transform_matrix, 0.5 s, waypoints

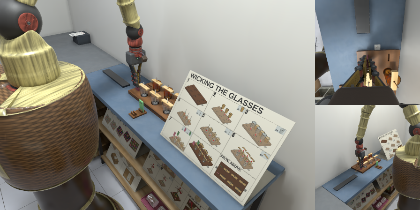R 536 2 67, 0 0 -100, 96 -27 0, 4. Camera -273 -730 666, 66 49 -57, 60 -80 1
matrix: 0.271 0.962 -0.002 0.536 0.962 -0.271 0.001 0.002 0.001 -0.002 -1.000 0.067; gripper: 0.004

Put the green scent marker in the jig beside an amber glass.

matrix: 0.271 0.963 -0.002 0.537 0.963 -0.271 0.001 0.003 0.001 -0.002 -1.000 0.065; gripper: 0.019
